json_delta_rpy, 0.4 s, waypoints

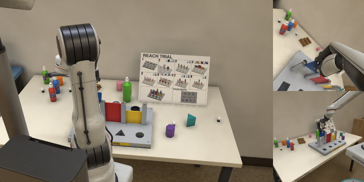R 514 237 975, 14 -19 -97, 98 18 11, 0, tips 21 54 176, 36 71 178, 8 75 177, -14 61 80, -31 59 72. Base. Camera -490 -313 1736, 80 24 -56, 30 -95 2

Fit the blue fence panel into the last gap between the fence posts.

{"arm": {"position": {"x": -0.8, "y": 6.0, "z": -9.2}, "rotation": {"roll": -4.1, "pitch": -1.0, "yaw": 0.0}, "thumb": {"thumb_x": 5.1, "thumb_y": 33.3, "thumb_z": -14.1}, "index": {"index_x": -8.0, "index_y": -19.0, "index_z": -9.0}, "middle": {"middle_x": -0.2, "middle_y": -13.6, "middle_z": -7.6}, "ring": {"ring_x": -0.2, "ring_y": 0.4, "ring_z": -0.4}, "little": {"little_x": 0.8, "little_y": -0.5, "little_z": 0.5}}, "base": {"forward": 0.1, "left": 0.0, "turn_left": 0.0}}
